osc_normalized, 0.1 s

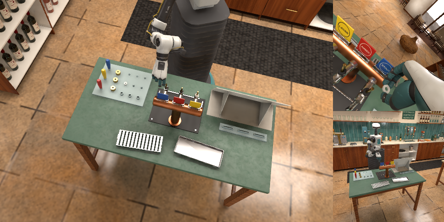R 498 -410 287, 2 -2 -100, 93 -38 2, 14, tips 15 32 124, 24 61 125, 7 62 125, -10 42 58, -22 41 53. Base. Camera 1274 -680 1552, -42 17 -89, 27 96 6

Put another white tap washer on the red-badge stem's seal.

[0.065, 0.127, 0.042, 0.003, -0.006, 0.035, 1.00, 0.000, 0.000, 0.000, 0.000, 0.000, 0.000, 0.000, 0.000, 0.000, 0.000, 0.000, 0.000, 0.000, 0.000, 0.000, 0.000, 0.000, 0.000]
